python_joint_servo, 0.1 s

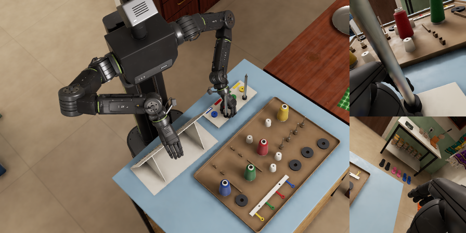R joints 130 37 -115 108 85 -68 72, 535 -118 427, 0 0 -100, 100 0 0, 81, tips 13 -10 103, 18 89 104, 3 90 105, -11 90 102, -24 88 86. L joints -35 57 -18 127 -8 -43 97, 322 264 30, 15 -34 -93, -91 -41 0, 32, tips 13 -17 104, 20 -62 105, 5 -62 105, -8 -34 56, -18 -32 50. Torso joints 771. Base. Camera 1224 -348 1763, -50 19 -84, 50 86 -11
right.servo_j([2.266, 0.654, -2.003, 1.892, 1.477, -1.178, 1.249])
right.gripper.move(0.081)
right.move_thumb(0.013, -0.010, 0.103)
right.move_index(0.018, 0.089, 0.104)
right.move_middle(0.003, 0.090, 0.105)
right.move_ring(-0.011, 0.090, 0.102)
right.move_little(-0.024, 0.088, 0.086)
left.servo_j([-0.605, 0.994, -0.309, 2.208, -0.147, -0.743, 1.689])
left.gripper.move(0.032)
left.move_thumb(0.013, -0.017, 0.104)
left.move_index(0.020, -0.062, 0.105)
left.move_middle(0.005, -0.062, 0.105)
left.move_ring(-0.008, -0.034, 0.056)
left.move_little(-0.018, -0.032, 0.050)
torso.move(0.771)
base.move(0.000, 0.000, 0.000)

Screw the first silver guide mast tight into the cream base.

left.servo_j([-0.702, 1.060, -0.222, 2.244, -0.139, -0.718, 1.736])
left.gripper.move(0.034)
left.move_index(0.020, -0.063, 0.105)
left.move_middle(0.005, -0.063, 0.105)
left.move_little(-0.017, -0.032, 0.049)
